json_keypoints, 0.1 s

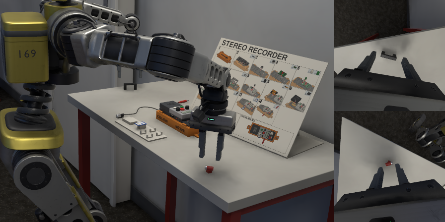R 372 -302 53, 0 0 -100, -79 61 0, 34. L 369 481 59, -1 0 -100, 99 -16 -1, 72. Base. Camera -181 -1461 615, 32 89 -33, 94 -33 4
{"right": {"points": [372.4, -302.2, 173.4, 393.6, -318.6, 53.4, 351.2, -285.6, 53.4]}, "left": {"points": [370.2, 481.4, 178.6, 414.6, 473.9, 58.2, 324.0, 489.0, 58.9]}, "base": [0.0, 0.0, 0.000]}

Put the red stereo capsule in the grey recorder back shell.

{"right": {"points": [375.5, -298.1, 164.4, 397.0, -314.2, 44.4, 354.1, -281.7, 44.4]}, "base": [-0.1, 0.0, 0.000]}
